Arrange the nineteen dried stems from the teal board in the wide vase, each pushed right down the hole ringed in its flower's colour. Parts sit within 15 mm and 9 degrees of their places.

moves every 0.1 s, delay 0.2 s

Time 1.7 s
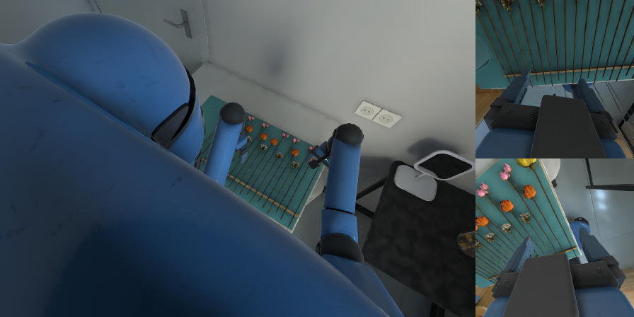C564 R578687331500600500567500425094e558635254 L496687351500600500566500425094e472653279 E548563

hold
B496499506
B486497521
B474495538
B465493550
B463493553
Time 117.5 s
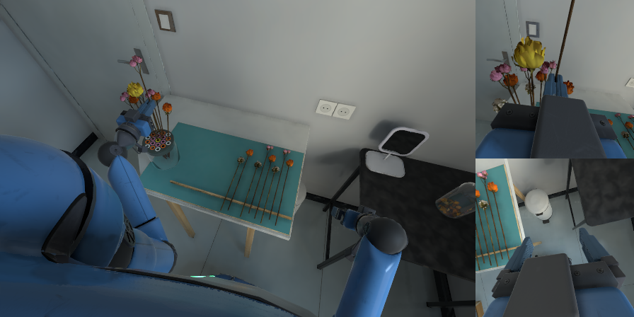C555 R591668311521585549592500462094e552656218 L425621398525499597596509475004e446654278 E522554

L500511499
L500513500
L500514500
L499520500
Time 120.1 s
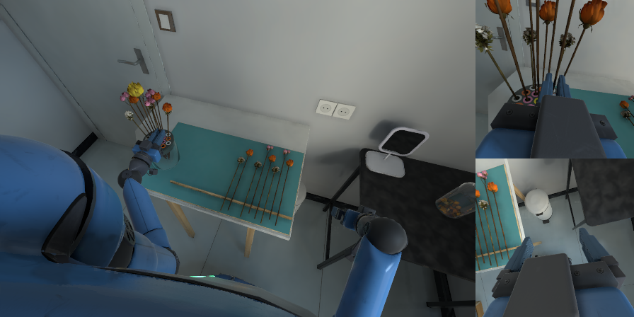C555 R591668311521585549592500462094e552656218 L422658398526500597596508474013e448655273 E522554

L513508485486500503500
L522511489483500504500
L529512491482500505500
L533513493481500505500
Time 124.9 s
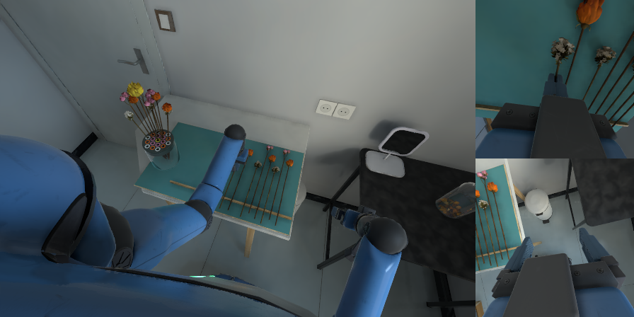C555 R591668311520585549592500462094e552656217 L498698381502600507595501467004e469646302 E522554

L480461504518501497500
L478461504518501497500
L477461504519501497500
L475460504519501497500
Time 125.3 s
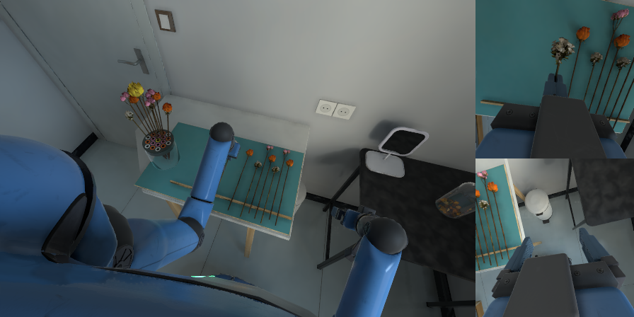C555 R591668311520585549592500462094e552656218 L490680383507594534594505466004e463651291 E522554

L474459504519501497500
L473459504519501497500
L473460504519501497500
L472460504518501497500
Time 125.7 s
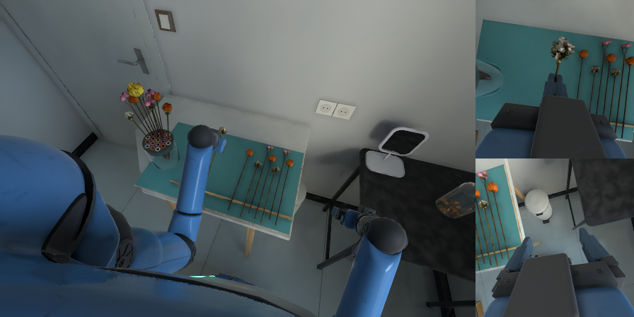C555 R591668311520585549592500462094e552656218 L479662384513580559594510467004e458654282 E522554

L471460504518501496500
L470461504519502496500
L469463504519501497500
L468464505519501497500
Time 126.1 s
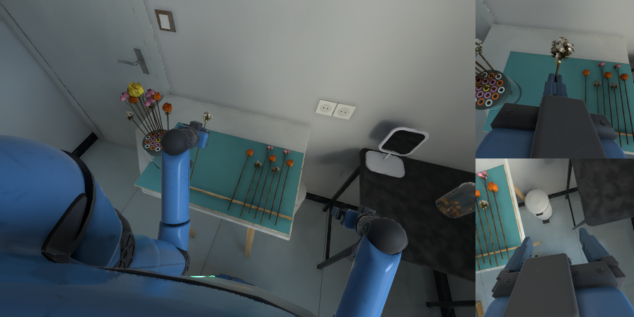C555 R591668311520585549592500462094e552656218 L467644386518560578594513468004e454655275 E522554

L469468505519501497500
L469470506519501497500
L470474507519501496500
L472479508518501496500
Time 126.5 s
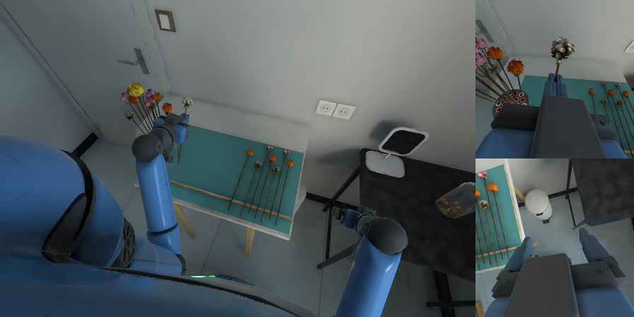C555 R591668311520585549592500462094e552656218 L453628388522534591594518470004e453655272 E522554

L476486508516501497500
L482493508513500498500
L489500506509500499500
L495505504505500499500
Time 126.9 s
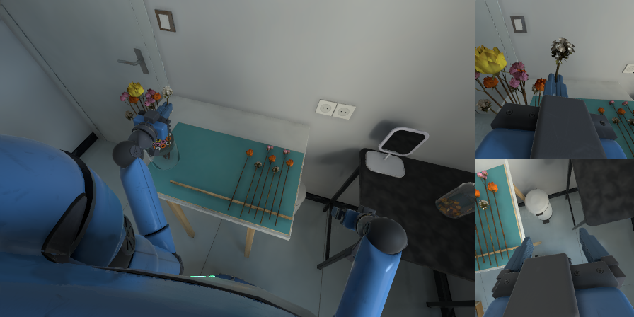C555 R591668311520585549592500462094e552656218 L441618391526507596594520473004e451655271 E522554

L499505501
hold
L500500500
hold
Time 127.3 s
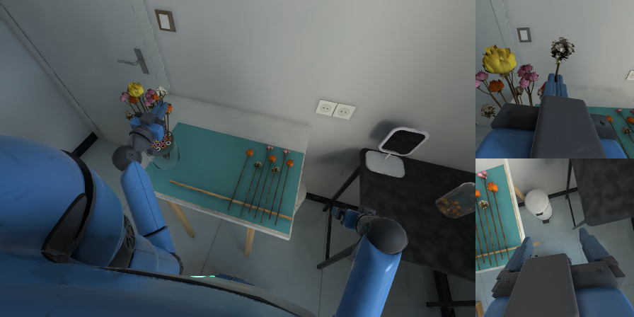C555 R591668311521585549592500462094e552656218 L437619393525498597595521476004e451656270 E522554

L500501500
L499505500
L498510501
L498512501
L497514501
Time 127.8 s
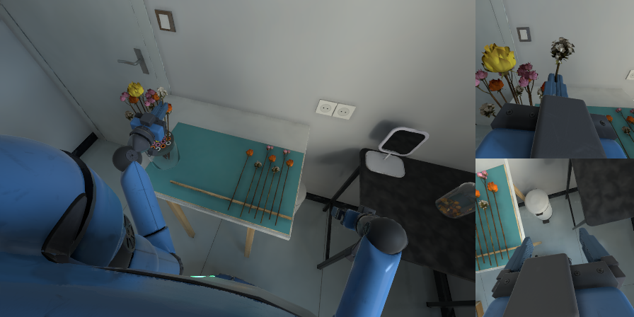C555 R591668311521585549592500462094e552656218 L437621393525498597595521475004e451656270 E522554

L496520501
L495527501
L493532502
L492536502
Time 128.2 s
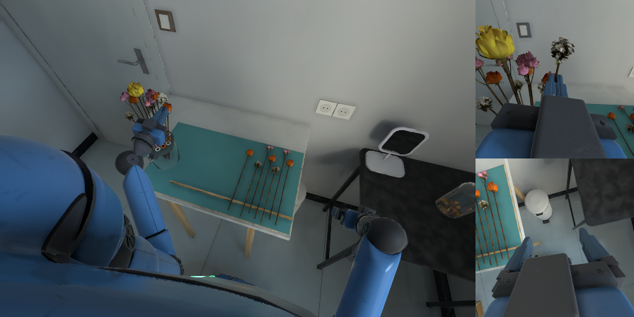C555 R591668311521585549592500462094e552656218 L436628394526498597595521475004e452656269 E522554

L492538502499500500500
L492537502
L494531502
L495525502
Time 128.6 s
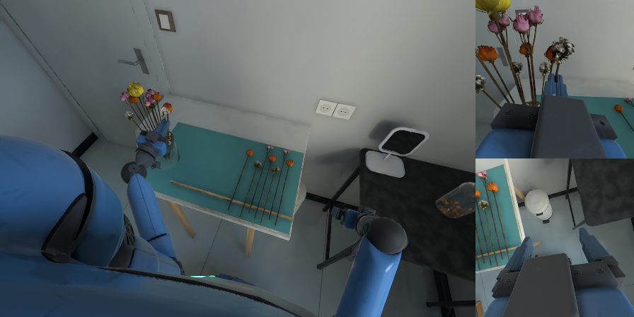C555 R591668311521585549592500462094e552656218 L433643395526498597595521475004e452656267 E522554

L497517501
L498510500
L499504500
hold
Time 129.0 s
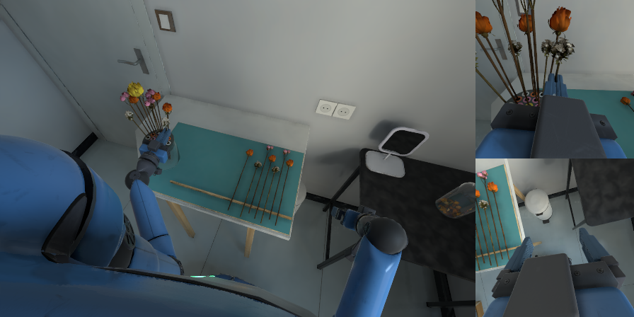C555 R591668311521585549592500462094e552656218 L430655396526499597595521475004e452656268 E522554

hold
hold
L499502500500500500510
L500502500500500500509
hold
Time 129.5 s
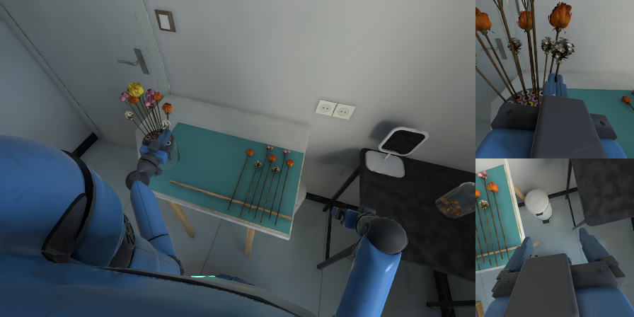C555 R591668311520585549592500462094e552656218 L430656396526499597595521475004e452656268 E522554

hold
hold
hold
L499499495500500500505
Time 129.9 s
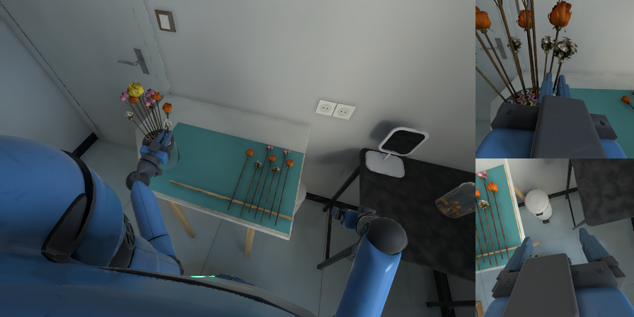C555 R591668311521585549592500462094e552656218 L430656396526499597595521475013e452656268 E522554

L497499486
L499502482496500500500
L506505485490500502500
L515508489485499503500
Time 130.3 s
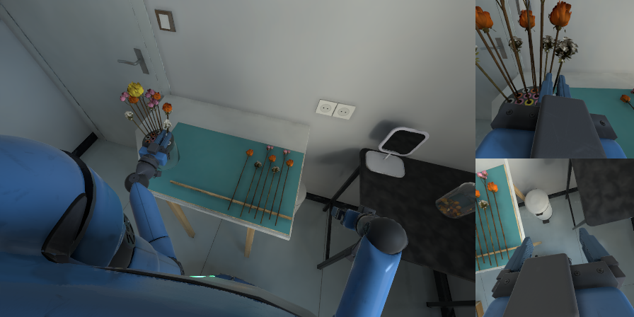C555 R591668311521585549592500462094e552656218 L430656393526499597595521475013e453656266 E522554

L523511492483499503500
L529514493483499503500
L532515494482499503500
L534515495482499503500
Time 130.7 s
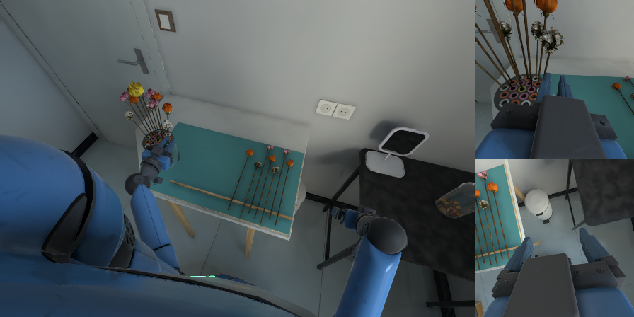C555 R591668311521585549592500462094e552656218 L436660388524519595594519472018e456656260 E522554

L536515496483499503500
L537516497483499503500
L538516498482499503500
L538516498482499503500
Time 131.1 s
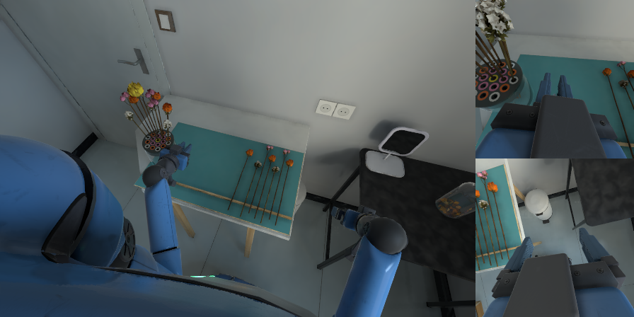C555 R591668311521585549592500462094e552656218 L451667385521545587594516469018e455656258 E522554

L538517498482498503500
L537517497482498503500
L536515497483499503500
L536515498483500503500
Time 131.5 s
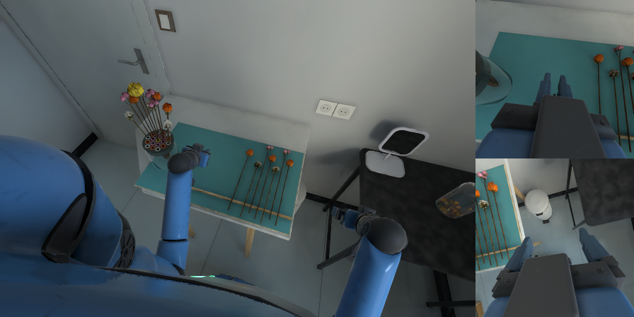C555 R591668311521585549592500462094e552656218 L468674384516568572594512468018e454656265 E522554

L535515498482499503500
L533515498482499503500
L531515498482499503500
L529515498482499503500
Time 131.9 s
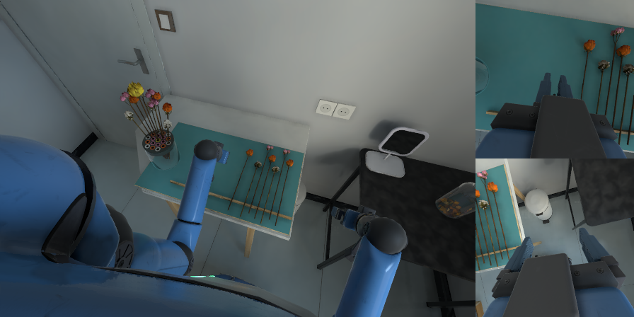C555 R591668311521585549592500462094e552656218 L484681383511585551594508467018e458654279 E522554

L528514498482499503500
L526514497483499503500
L523515497483499503500
L517515497484499502500
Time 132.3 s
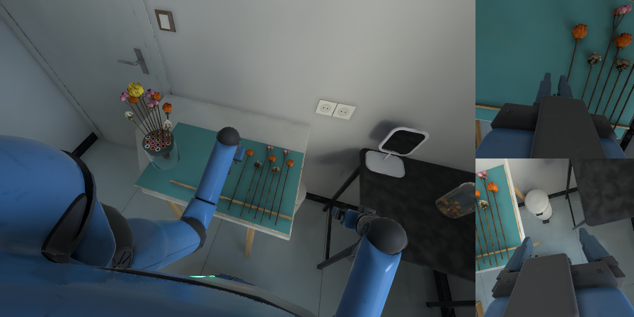C555 R591668311521585549592500462094e552656218 L498688382505596526594504467018e466650294 E522554

L511513498487499501500
L506513498492500501500
L502513499
L500510499
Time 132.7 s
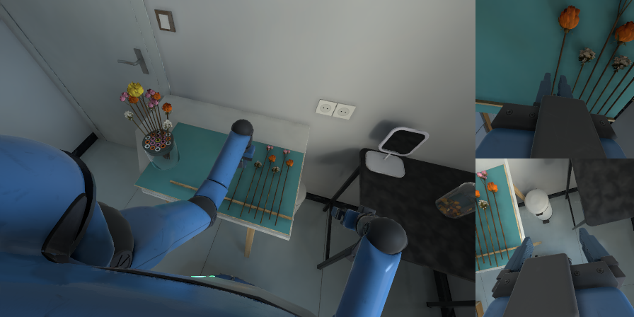C555 R591668311521585549592500462094e552656217 L505695381501600503595500469018e473643306 E522554

hold
hold
hold
hold
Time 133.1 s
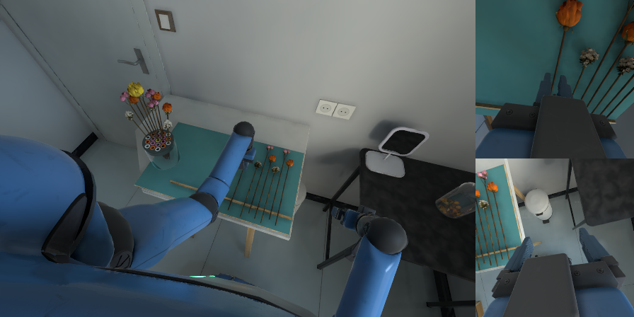C555 R591668311521585549592500462094e552656218 L506699381500600500595500468018e474642307 E522554

L501508500
L501515500
L501516500
L501514500
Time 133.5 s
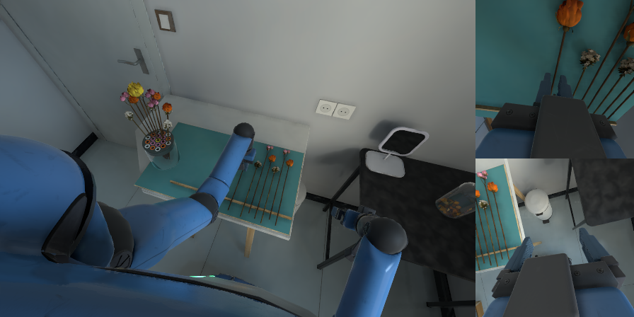C555 R591668311521585549592500462094e552656218 L506702381500600500595500468018e474642307 E522554

L500508500
hold
L500500500
L500500500500500500482
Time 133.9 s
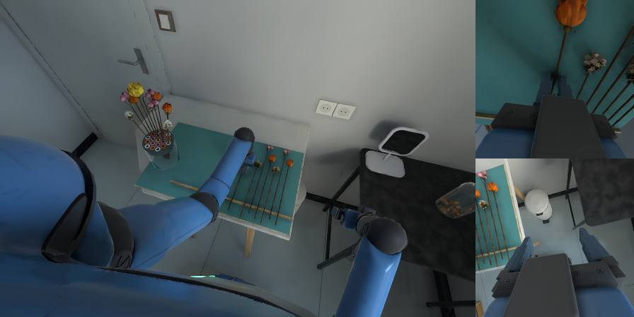C555 R591668311521585549592500462094e552656218 L506707381500600500595500468018e474642308 E522554

hold
hold
hold
hold
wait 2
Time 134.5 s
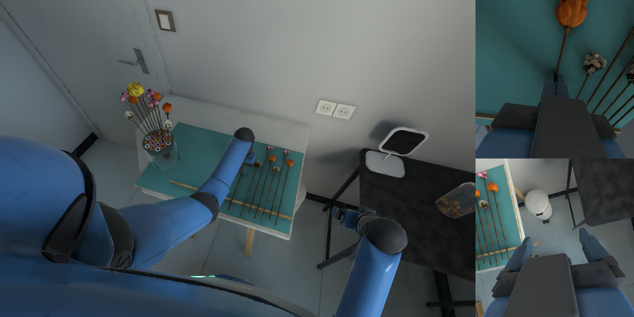C555 R591668311521585549592500462094e552656218 L506707381500600500595500468004e474642308 E522554

hold
L500490500501500500500
L498479500502500499500
L491469500507499498500
L484462501511499496500
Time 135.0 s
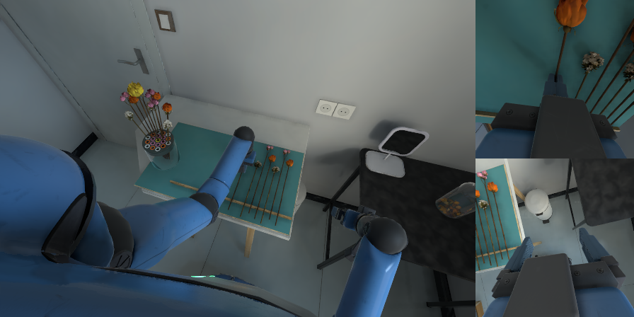C555 R591668311521585549592500462094e552656217 L506704381501600502595500468004e474642307 E522554

L476459501514498495500
L468460501516498494500
L465462500516498494500
L464463499516498494500
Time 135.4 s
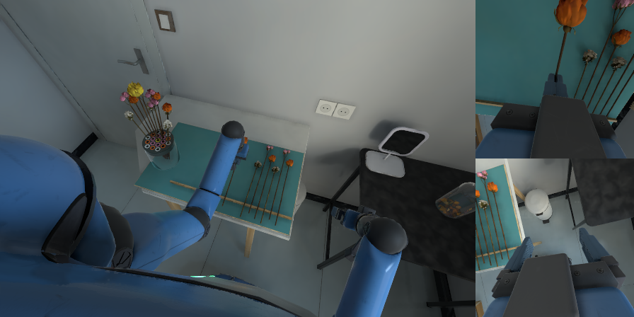C555 R591668311520585549592500462094e552656218 L498687382507598520595499470004e468648299 E522554

L463464499516498494500
L462465500516498494500
L460465500516498495500
L460465499516498495500
